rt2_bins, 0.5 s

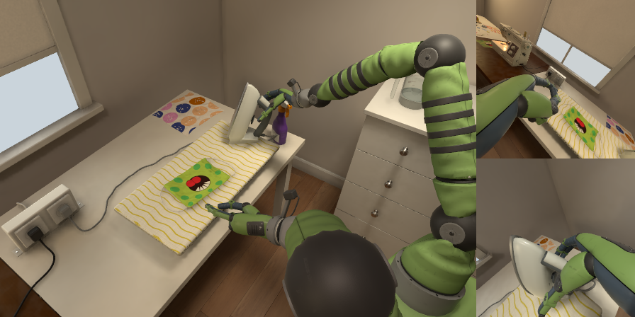R 747 -444 247, 63 46 -63, 53 -84 -10, 93, tips 15 -13 145, 23 95 144, 7 95 144. L 540 -1 296, 65 -55 -53, -65 -76 0, 0, tips 35 -91 109, 30 -119 143, 6 -30 68. Camera 225 456 1012, 41 -59 -70, -82 -57 1

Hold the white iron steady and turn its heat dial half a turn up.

0 78 98 163 128 128 128 53 128 127 128 128 128 128 128 128 128 128 128 128 128 128 128 255 128 128 128 128 128 128 128 128 128
